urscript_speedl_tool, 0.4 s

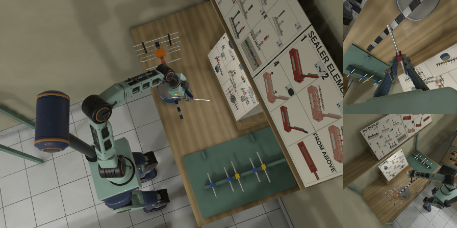R -81 1555 604, 34 94 -6, 14 1 99, 17. Base. Camera 1782, -11 94 31, 99 11 0

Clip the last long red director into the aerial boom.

speedl(in_tool([0.144, 0.166, -0.077, -0.19, 0.01, -0.52]), a=5)
rq_move(255)
set_base([0.000, 0.000, 0.000])
